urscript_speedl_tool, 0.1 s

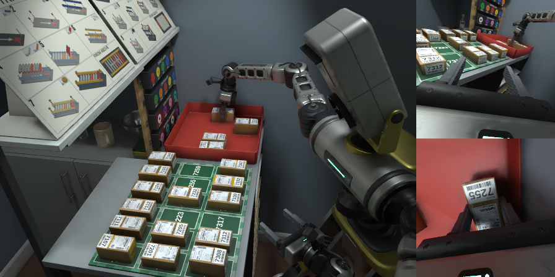R 32 742 1352, -18 98 3, 15 0 99, 51. L 153 705 658, -54 0 84, 84 0 54, 76. Base. Camera 783, -3 54 84, 100 5 0

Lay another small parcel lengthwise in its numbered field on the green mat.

speedl(in_tool([0.033, -0.011, -0.172, 0.00, 0.00, 0.00]), a=5) # right
rq_move(150) # right
speedl(in_tool([0.000, 0.000, 0.000, 0.00, 0.00, 0.00]), a=5) # left
rq_move(79) # left
set_base([0.000, 0.000, 0.00])
